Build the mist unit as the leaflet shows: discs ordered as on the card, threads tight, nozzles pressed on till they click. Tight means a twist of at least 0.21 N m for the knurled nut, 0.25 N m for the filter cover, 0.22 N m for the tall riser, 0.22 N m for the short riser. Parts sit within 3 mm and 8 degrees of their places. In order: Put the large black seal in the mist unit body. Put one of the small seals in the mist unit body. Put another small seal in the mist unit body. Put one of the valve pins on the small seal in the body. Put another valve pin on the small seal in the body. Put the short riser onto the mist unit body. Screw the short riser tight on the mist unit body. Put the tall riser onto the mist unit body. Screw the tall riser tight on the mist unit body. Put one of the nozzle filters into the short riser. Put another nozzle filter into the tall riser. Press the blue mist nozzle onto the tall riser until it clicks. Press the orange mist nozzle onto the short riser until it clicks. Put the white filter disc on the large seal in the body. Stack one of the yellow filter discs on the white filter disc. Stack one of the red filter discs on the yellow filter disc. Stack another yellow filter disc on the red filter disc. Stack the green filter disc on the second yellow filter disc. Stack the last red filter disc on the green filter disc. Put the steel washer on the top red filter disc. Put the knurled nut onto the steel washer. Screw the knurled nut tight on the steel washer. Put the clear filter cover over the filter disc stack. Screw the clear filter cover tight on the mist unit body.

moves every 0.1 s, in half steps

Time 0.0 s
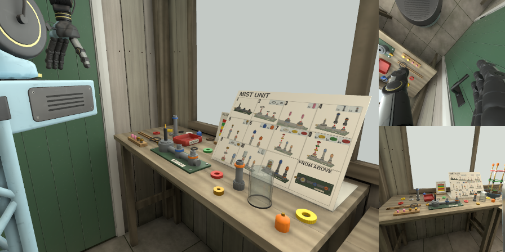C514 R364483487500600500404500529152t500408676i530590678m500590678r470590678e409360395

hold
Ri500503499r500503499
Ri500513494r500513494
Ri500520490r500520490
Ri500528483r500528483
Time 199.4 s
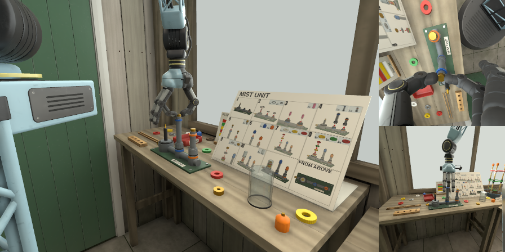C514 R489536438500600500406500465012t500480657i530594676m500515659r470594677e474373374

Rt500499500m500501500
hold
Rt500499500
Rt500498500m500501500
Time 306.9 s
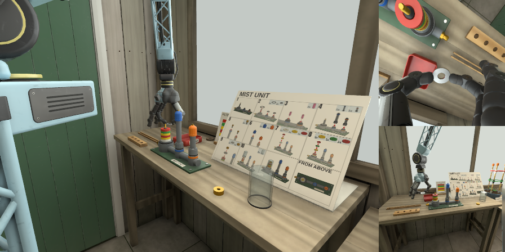C514 R473553489501600501411500545032t500470658i530595676m500526660r470596676e469393418

R499442394498502501500
R498448404
R499454417
R499468434
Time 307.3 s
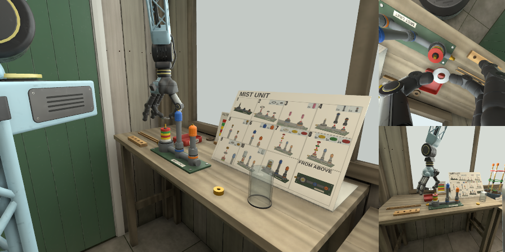C514 R473542468501600501411500546032t500470658i530594677m500526660r470595676e465379401

R499486448
R498504467
R500514485
R501516496
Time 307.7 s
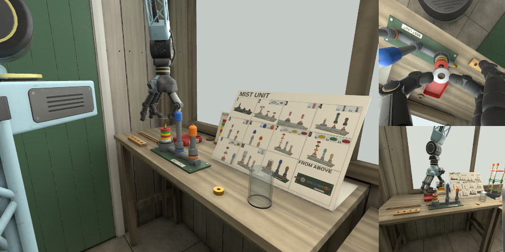C514 R473541460500600500411500546032t500470658i530594677m500526660r470595676e465376397

hold
hold
hold
hold
hold
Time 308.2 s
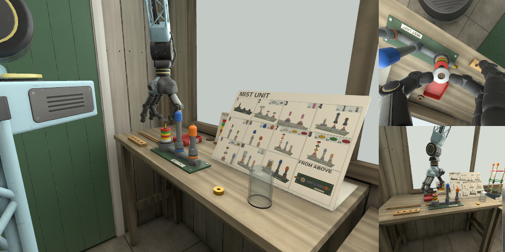C514 R473542460500600500411500546032t500470658i530594677m500526660r470595676e465377398

R498514499
R498530499
R500536500
R500532500
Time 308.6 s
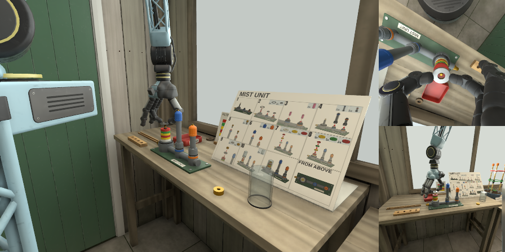C514 R473548460500600500411500546032t500470658i530594677m500526660r470595676e467380402

R499524498
R500516500
R500506500
hold
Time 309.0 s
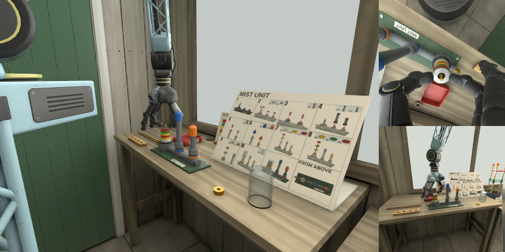C514 R473551460500600500411500546032t500470658i530594677m500526660r470595676e468382405

hold
R500500500t500503499m500495498
Rt500499500m500499500
Rm500501500
hold
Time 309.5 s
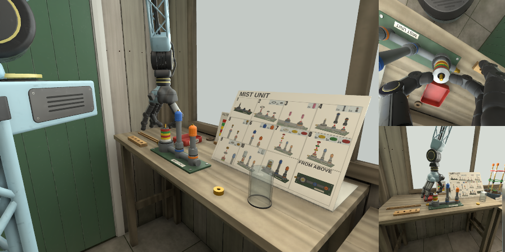C514 R473551460500600500411500546032t500470658i530594677m500525660r470595676e467382405

Rt500498500i500502499m500502500r500502499
Rt500495500i500516492m500506500r500515492
Rt500495500i500520489m500507500r500517491
Ri500518489r500516490
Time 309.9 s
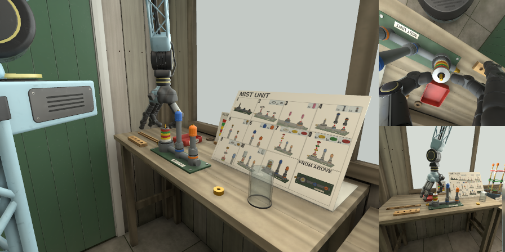C514 R473551460500600500411500546041t500466658i530607670m500530660r470607671e467382405

Ri500512491r500513490
Ri500510492r500510492
Ri500509493r500510492
Rr500507495
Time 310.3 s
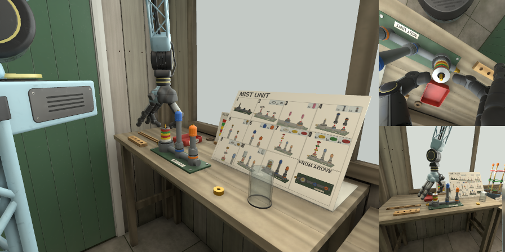C514 R473551460500600500411500546045t500464658i530622660m500533660r470620660e467382405

R500492500i500503497
R500478500
R501456498500498500500i500503497
R503432495500496500500r500502498
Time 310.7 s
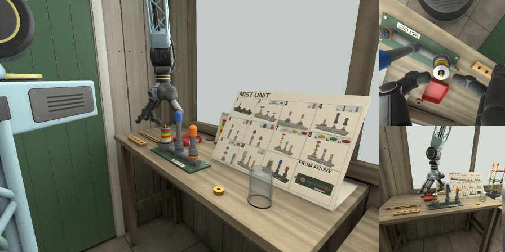C514 R473547460500600500411500546046t500464658i530621660m500533660r470623659e466379401

R511412482500490500500
R520402464500484500500
R531408446499482502500e469448405
R539426430499480502500r500503497e457452420
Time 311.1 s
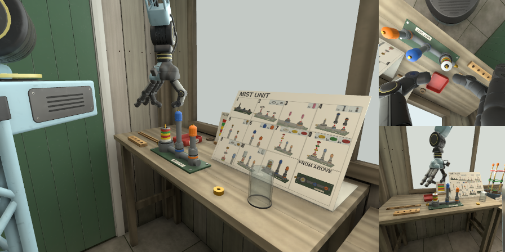C514 R477527453501600500407500536046t500464658i530623659m500533660r470623659e460368383

R546444421499478502500e459460429
R551470410499478502500
R556494399500478500500
R558522397498474499500
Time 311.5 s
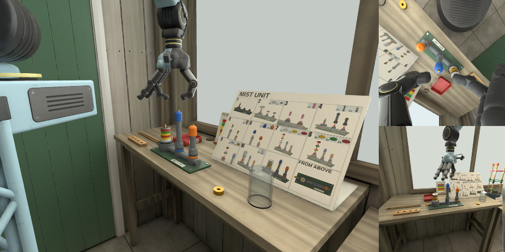C514 R487520434500600501402500520046t500464658i530623659m500533660r470622659e454361368

R556542399498474499500
R553560402498474499500
R550568406500474500500
R546574413500474500500
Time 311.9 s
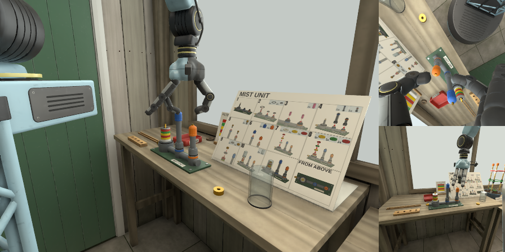C514 R499531412499600501400499499046t500464658i530623659m500533660r470622659e465365360

R547578415499474498500
R545580417499476498500
R542580418501478498500
R542578420501480498500
